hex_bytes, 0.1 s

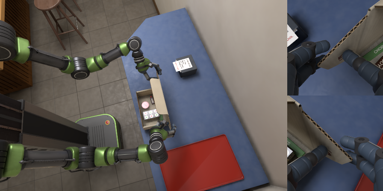R 56 955 172, 54 72 45, 77 -21 -60, 19, tips 0 -19 145, 12 15 147, -12 18 146. L -3 956 481, 67 72 -21, -49 21 -85, 17, tips 0 19 145, 12 -15 147, -12 -16 147. Base. Camera 1137, -8 93 34, 100 9 0

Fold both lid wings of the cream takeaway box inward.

7ED7E47EB800800800E9C80080F8008007EE8008007ED8017F181B7EA800800800E7A8008008008008128008007E2802800800800
